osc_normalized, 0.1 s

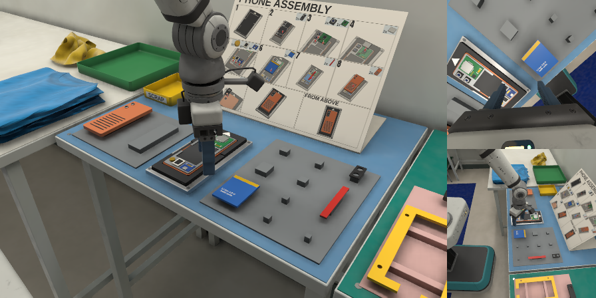R 519 56 63, -1 0 -100, -60 -80 1, 68. Base. Camera 137 -374 450, 59 60 -54, 70 -71 -2

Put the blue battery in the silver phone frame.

[0.011, -0.077, -0.009, 0.002, -0.007, 0.189, -0.24, 0.000, 0.000, 0.000]
